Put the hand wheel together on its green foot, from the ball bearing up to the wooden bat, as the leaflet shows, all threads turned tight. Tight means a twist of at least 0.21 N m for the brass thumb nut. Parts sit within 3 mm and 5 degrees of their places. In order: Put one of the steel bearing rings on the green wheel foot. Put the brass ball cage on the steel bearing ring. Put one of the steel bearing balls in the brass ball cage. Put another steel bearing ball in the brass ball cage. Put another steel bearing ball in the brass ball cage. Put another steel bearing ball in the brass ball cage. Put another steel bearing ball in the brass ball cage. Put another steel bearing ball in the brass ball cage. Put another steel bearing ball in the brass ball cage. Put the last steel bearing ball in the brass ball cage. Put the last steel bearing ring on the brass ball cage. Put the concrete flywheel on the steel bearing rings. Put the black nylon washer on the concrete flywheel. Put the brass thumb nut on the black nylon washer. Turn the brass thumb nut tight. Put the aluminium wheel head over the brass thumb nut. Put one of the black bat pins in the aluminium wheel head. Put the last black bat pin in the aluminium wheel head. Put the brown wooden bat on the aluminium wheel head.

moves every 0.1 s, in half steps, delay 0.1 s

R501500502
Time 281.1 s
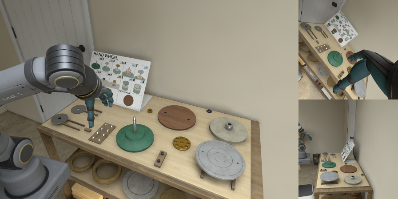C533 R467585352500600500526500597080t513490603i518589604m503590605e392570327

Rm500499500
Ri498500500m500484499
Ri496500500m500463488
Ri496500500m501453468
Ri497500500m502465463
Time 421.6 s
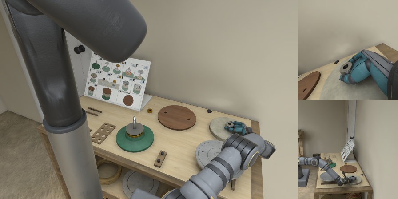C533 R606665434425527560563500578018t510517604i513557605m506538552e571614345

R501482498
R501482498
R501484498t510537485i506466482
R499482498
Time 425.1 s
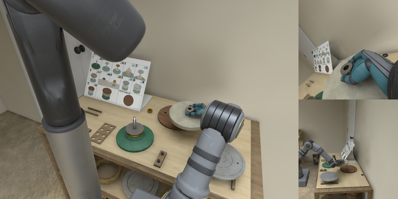C533 R546634425408527528529500596018t507516604i513556605m505539552e547577336

R376456483499474498500
R374462484500476500500
R373472486500476500500
R375480485500476500500
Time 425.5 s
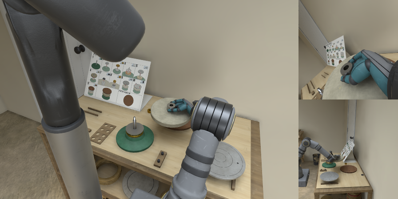C533 R523627422405528513514500599018t507516604i513556605m505539552e539572332

R380488490500476500500
R386492490500478500500
R398496493500482500500
R410496492499484498500
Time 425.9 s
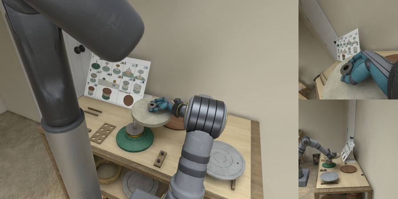C533 R501627420404527500500501600018t507516604i513556605m505539552e534571332

R425496493499486498500
R436496494500488500500
R451496496500490500500
R463494496502492499500
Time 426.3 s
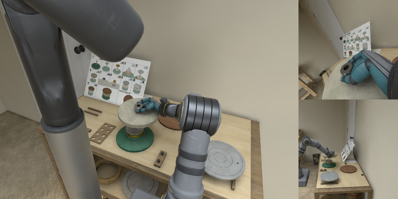C533 R487627419404527492492501600018t507516604i513556605m505539552e531571333

R478492496
hold
hold
hold
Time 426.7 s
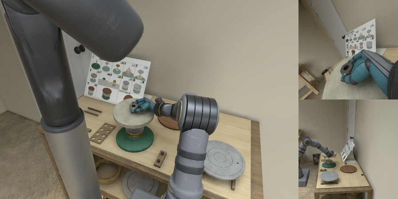C533 R483628419404528489489500599018t507516604i513556605m505539552e531572334

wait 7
R508492498
hold
hold
hold
hold
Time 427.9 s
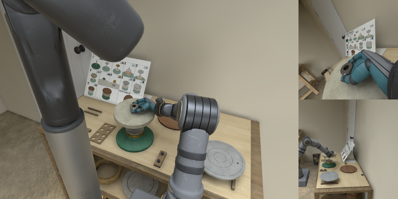C533 R484628419405528489489500599018t507516604i513556605m505539552e531572334

R503496497498500499500
R501498498493500498500
R501502498489500497500
R501504498487500498500
R503512495489500497500
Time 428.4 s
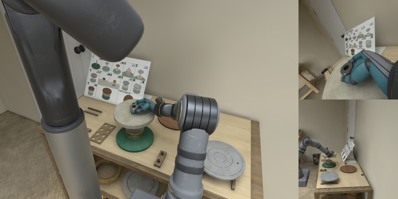C533 R484629419405528488489504599018t507516604i513556605m505539552e531572335

R503518497
R503522497
R503520497
R503516497
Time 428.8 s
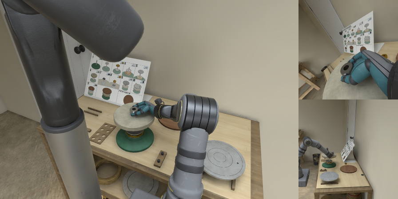C533 R483633419405528487489509599018t507516604i513556605m505539552e531573336

R503512497
R503510497
R501510498
R501508498
